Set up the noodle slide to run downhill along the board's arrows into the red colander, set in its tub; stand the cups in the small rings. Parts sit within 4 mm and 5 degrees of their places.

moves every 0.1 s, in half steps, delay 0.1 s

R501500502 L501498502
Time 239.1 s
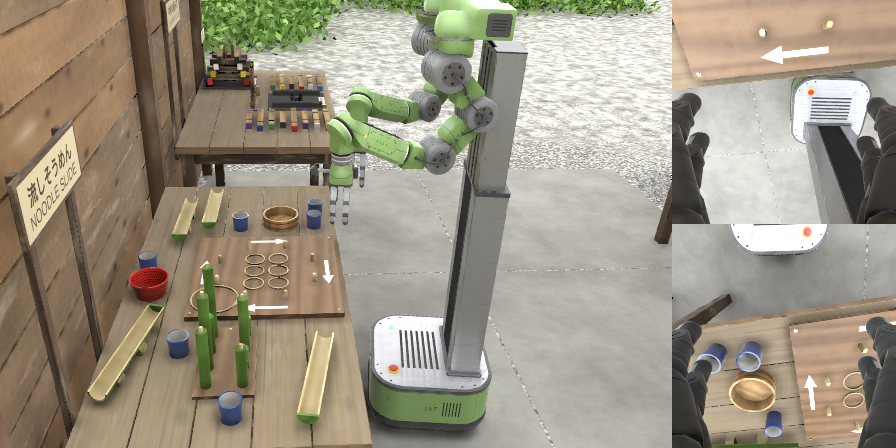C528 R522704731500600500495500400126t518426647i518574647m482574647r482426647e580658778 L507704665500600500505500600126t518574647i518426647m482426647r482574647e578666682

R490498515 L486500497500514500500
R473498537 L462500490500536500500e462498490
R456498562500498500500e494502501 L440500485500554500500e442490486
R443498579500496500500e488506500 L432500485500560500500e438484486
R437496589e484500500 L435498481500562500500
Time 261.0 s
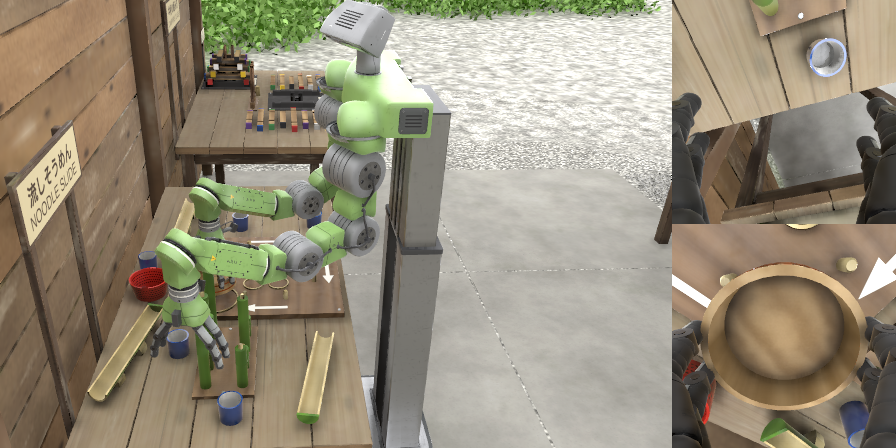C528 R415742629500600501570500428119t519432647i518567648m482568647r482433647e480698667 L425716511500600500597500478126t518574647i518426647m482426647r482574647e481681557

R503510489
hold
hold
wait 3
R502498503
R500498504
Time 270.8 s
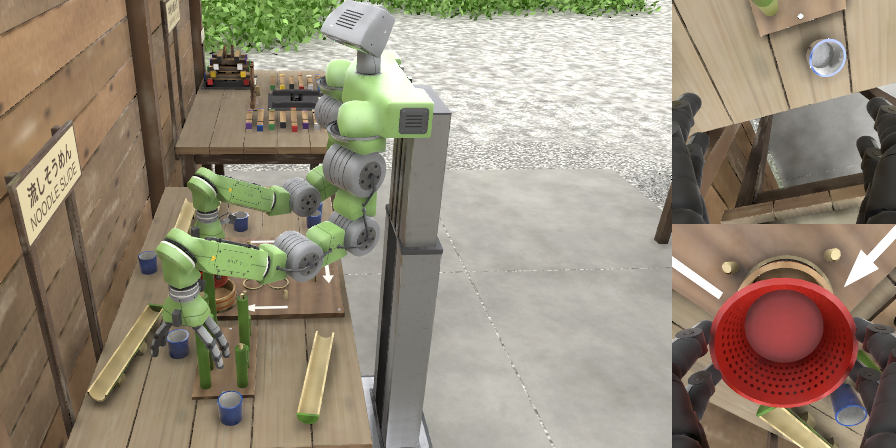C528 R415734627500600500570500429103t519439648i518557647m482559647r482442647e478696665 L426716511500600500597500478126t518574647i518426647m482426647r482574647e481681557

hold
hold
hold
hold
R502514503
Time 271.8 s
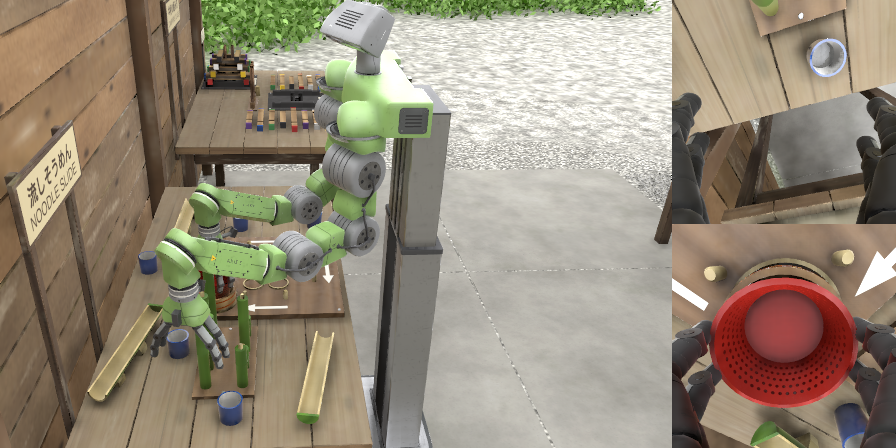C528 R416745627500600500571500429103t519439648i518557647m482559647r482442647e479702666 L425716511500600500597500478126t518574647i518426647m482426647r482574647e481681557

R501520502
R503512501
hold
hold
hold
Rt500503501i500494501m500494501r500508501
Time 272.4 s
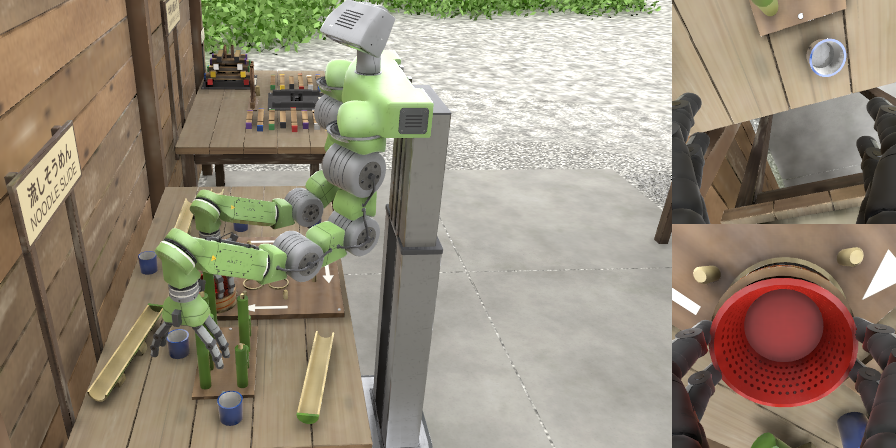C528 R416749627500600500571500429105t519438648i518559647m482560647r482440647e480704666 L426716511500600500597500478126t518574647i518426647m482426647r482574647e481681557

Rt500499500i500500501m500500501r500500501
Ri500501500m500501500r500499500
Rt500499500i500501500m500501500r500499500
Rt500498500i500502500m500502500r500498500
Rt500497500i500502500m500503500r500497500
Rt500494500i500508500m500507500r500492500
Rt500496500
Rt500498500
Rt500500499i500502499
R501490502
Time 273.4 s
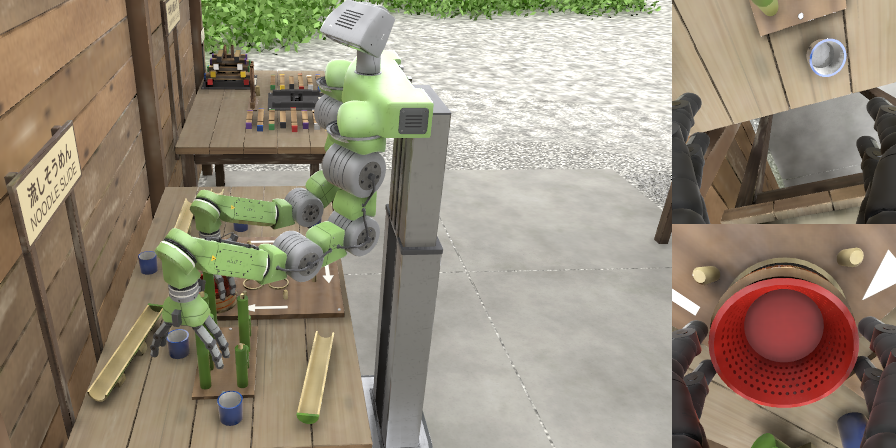C528 R416749627500600500571500429121t519431647i518568647m482568647r482431647e480704666 L426716511500600500597500478126t518574647i518426647m482426647r482574647e481681557

R501474502
R501462502
R502460503
R502470503
R501484502
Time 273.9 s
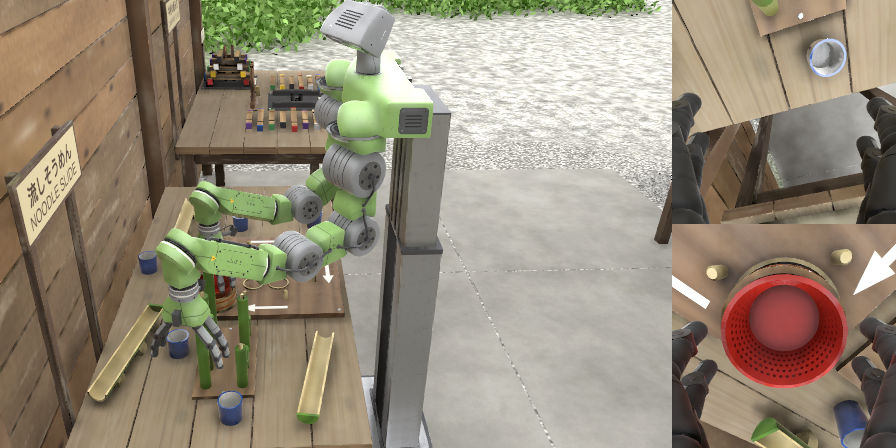C528 R416742627500600500571500429121t519431647i518568646m482568647r482431647e479701666 L426716511500600500597500478126t518574647i518426647m482426647r482574647e481681557

hold
hold
hold
R483490518t500507500i500494500m500495500r500506500
R460482534t500512500i500488500m500490500r500511500
R437478550500502500500t500511500i500488500m500489499r500512500
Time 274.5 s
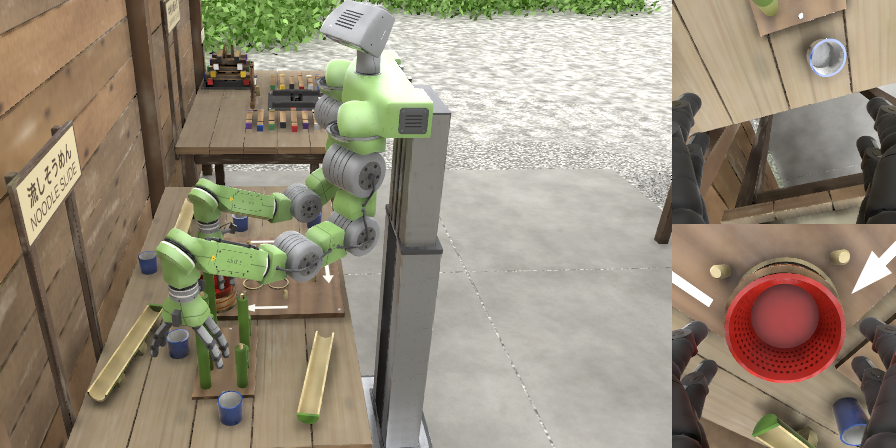C528 R415740628500600500571500429118t519433647i518567646m482567647r482433647e478700666 L426716511500600500597500478126t518574647i518426647m482426647r482574647e481681557

R424478560t500508500i500488500m500490499r500511500
R416478567i500488500m500489500r500512500
R416480569t500504500i500494500m500495500r500505500
R414482571t500505500i500495500m500495500r500505500
R413482569t500507500m500495500r500504500
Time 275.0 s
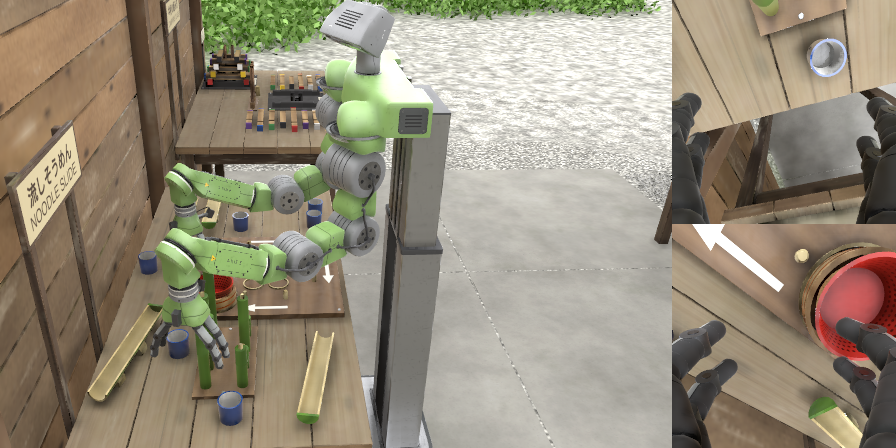C528 R395735643501600500570499429086t519447647i518549646m482551647r482450647e465694668 L425716511500600500597500478126t518574647i518426647m482426647r482574647e481681557

R411486570t500499500i500493500m500494500r500506500
R411490570t500499500i500499500m500498500r500501500
R411494570t500503500r500501500
R415498568i500496500m500495500r500505500
R422506561t500503500i500501500m500501500r500499500
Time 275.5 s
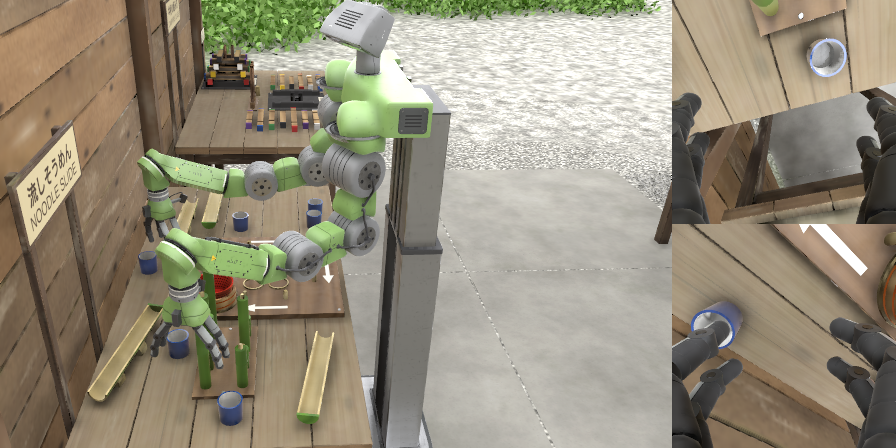C528 R372733660501600500570499429079t519450647i518545646m482546647r482454647e446684672 L425716511500600500597500478126t518574647i518426647m482426647r482574647e481681557

R432514553t500501500m500501500r500499500
R449524540
R465532528r500499500
R483540515
R494538506
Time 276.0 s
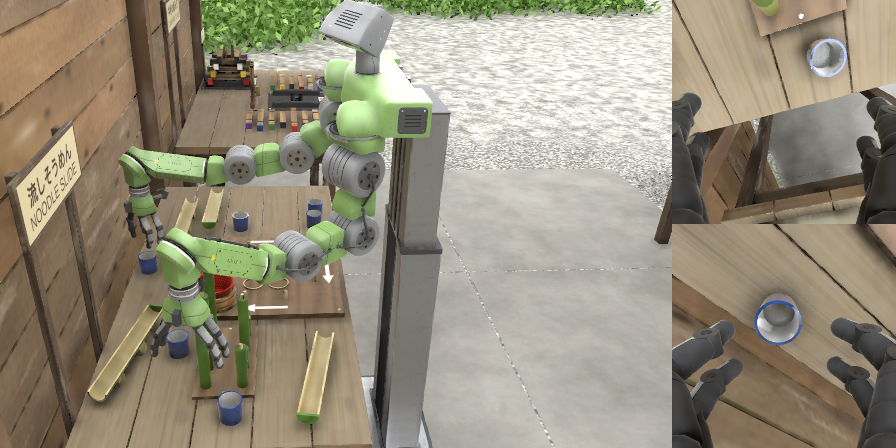C528 R356737672501600500570499429076t519454647i518545646m482546647r482455647e432675677 L425716511500600500597500478126t518574647i518426647m482426647r482574647e481681557

R503526501
R502508499499500503500
hold
hold
hold
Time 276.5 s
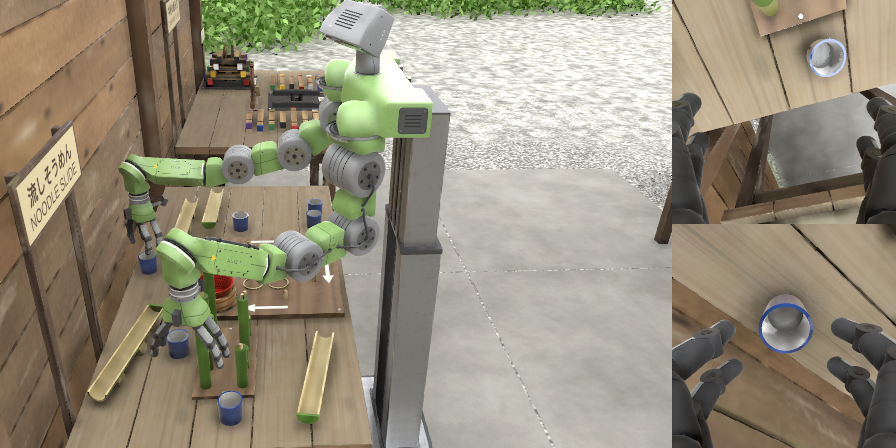C528 R354743673500600500570500429076t519454647i518546646m482546647r482455647e432675678 L426716511500600500597500478126t518574647i518426647m482426647r482574647e481681557

hold
R504498500
hold
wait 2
R505518501t500505500i500495500m500495500r500505500
R505538501
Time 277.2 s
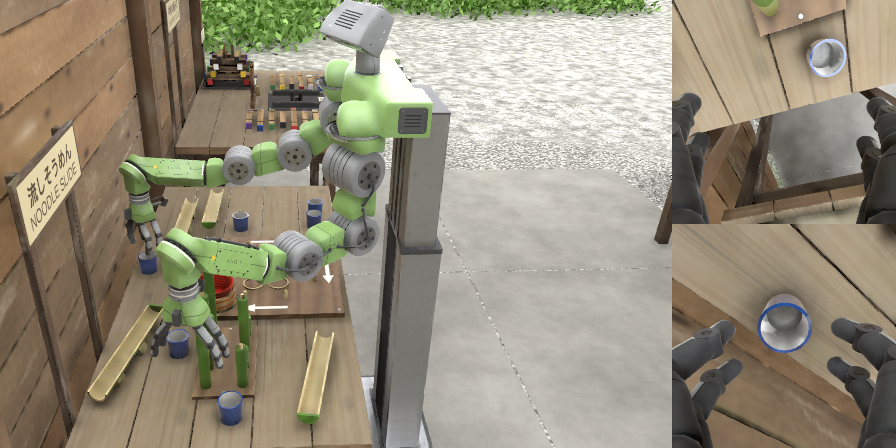C528 R354743673500600500570500429076t519454647i518546646m482546647r482455647e432676677 L426716511500600500597500478126t518574647i518426647m482426647r482574647e481681557

R505546501t500505500i500495500m500495500r500505500
R503536501t500505500i500495500m500495500r500505500
R504528502t500505500i500495500m500495500r500505500
R504520502t500505500i500495500m500495500r500505500
R504510502t500505500i500495500m500495500r500505500
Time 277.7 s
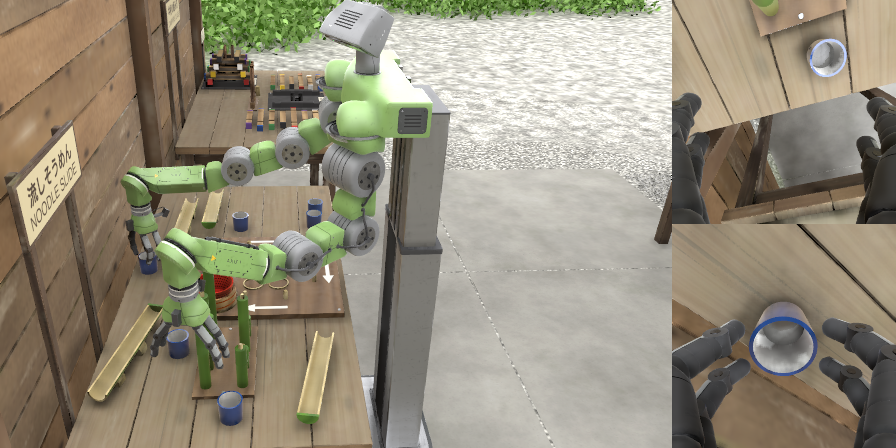C528 R355753672500600500570500429061t519462647i518538646m482539647r482462647e431676677 L425716511500600500597500478126t518574647i518426647m482426647r482574647e481681557

Rt500505500i500495500m500495500r500505500
Rt500505500i500495500m500495500r500505500
Rt500505500i500495500m500495500r500505500
Rt500506500i500495500m500495500r500505500
Rt500506500i500495500m500495500r500505500
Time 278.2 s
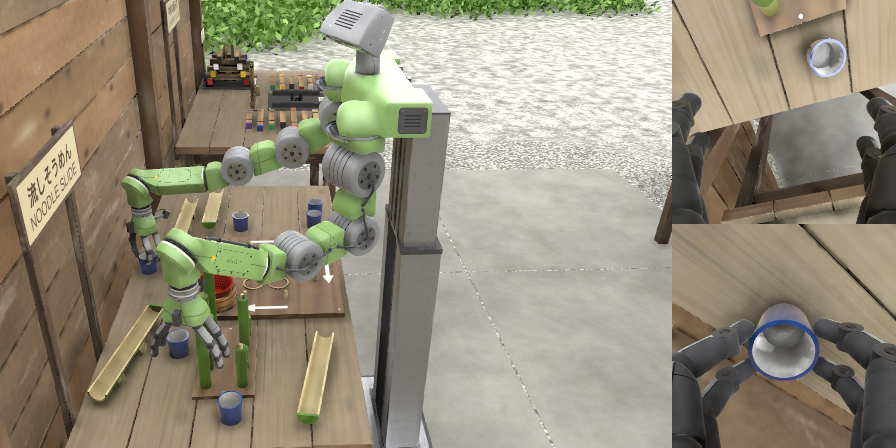C528 R355754673500600500570500429046t519469647i518532647m482532647r482469647e431676677 L426716511500600500597500478126t518574647i518426647m482426647r482574647e481681557

Rt500501500i500499500m500499500r500501500
Rt500504499i500494499m500494499r500506499
Rt500508497i500489497m500488497r500511497
Rt500510497i500485496m500485496r500515496
R504494502
R505476501
R509456499i500487497
R523448491
R541452482
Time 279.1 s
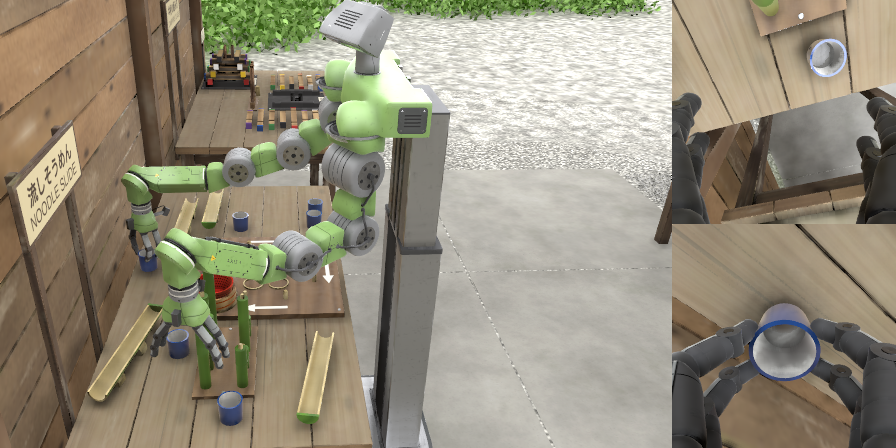C528 R355750673500600500570500429040t519473646i518529646m482529646r482472647e432678677 L425716511500600500597500478126t518574647i518426647m482426647r482574647e481681557

R564462471
R579468461
R593480456
R598488453
R599496452
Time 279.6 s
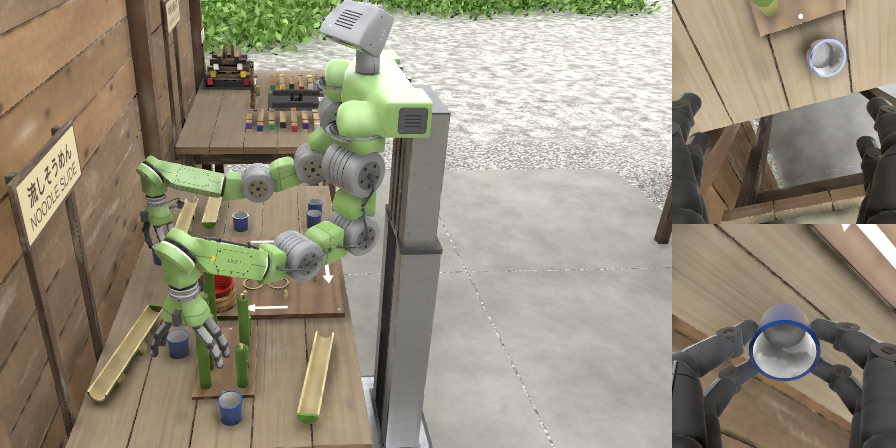C528 R371741665499600500570501429040t519473646i518529646m482529646r482472647e448690675 L426716511500600500597500478126t518574647i518426647m482426647r482574647e481681557

R596500454
R586502460
R575504466
R559504474
R544504480
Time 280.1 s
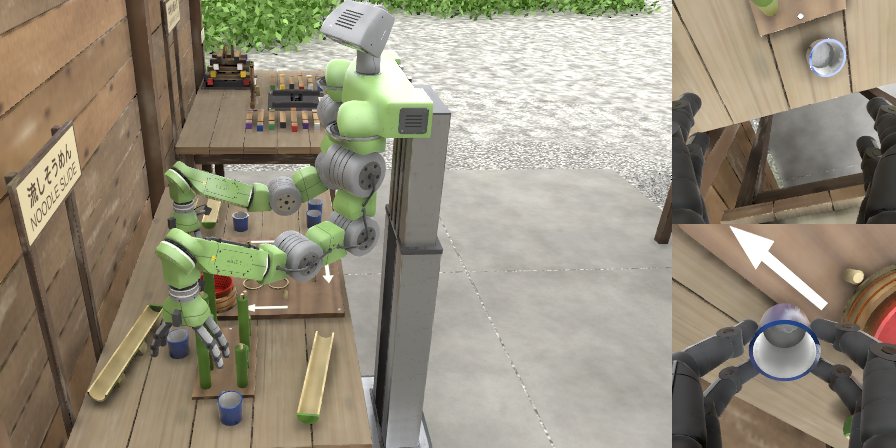C528 R394740654499600500570501429040t519473646i518529646m482529646r482472647e466698672 L426716511500600500597500478126t518574647i518426647m482426647r482574647e481681557

R523500488
R510500497
hold
hold
hold
